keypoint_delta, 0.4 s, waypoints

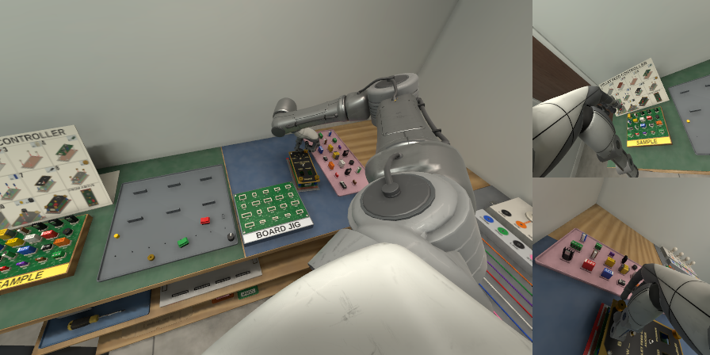R 179 580 670, 0 100 -1, 100 0 0, 14, tips 16 30 122, 18 73 123, 7 47 72, -11 44 64. L -599 221 108, 0 100 0, 63 0 -77, 104, tips 9 10 133, 25 -112 135, 6 -113 135, -11 -113 131. Base. Head -39 48. Camera 638, 0 75 66, 100 0 0

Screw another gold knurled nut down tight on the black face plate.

R501499500501500485502500519t500500500i500500500m499500508r500499506 L500500500 B500500500 E501500
